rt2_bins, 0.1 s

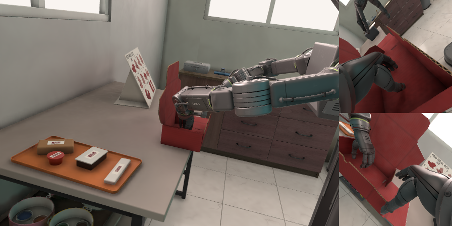R 490 -134 907, 20 17 -97, 94 23 24, 81, tips 13 -11 103, 18 88 105, 3 90 106, -10 90 102, -23 87 86. L 542 44 827, 0 0 -100, 2 100 0, 44, tips 12 -11 105, 18 -68 106, 3 -68 105, -10 -68 102, -24 -70 92. Base. Camera 407 1018 1261, 21 -92 -34, -96 -26 12

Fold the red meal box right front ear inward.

0 125 126 120 133 122 119 0 128 128 128 128 128 128 128 128 128 128 128 128 128 128 128 128 128 124 128 128 128 115 128 128 128 128 128 128 128 128 128 128 128 128 128 128 128 128 128 128
